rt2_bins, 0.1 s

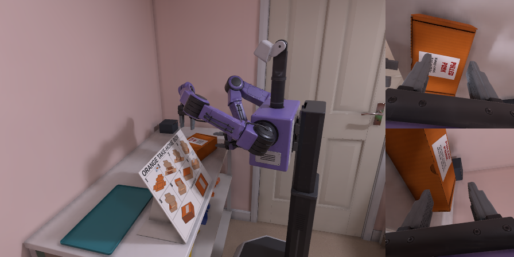R 383 -74 105, 96 -24 -17, 17 -4 99, 60. L 533 7 196, 3 0 -100, 100 -8 3, 60. Base. Camera -133 1180 671, 45 -83 -34, -89 -46 -4

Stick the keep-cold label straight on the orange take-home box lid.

0 128 128 128 128 128 128 94 128 128 129 128 128 128 93 128 128 128
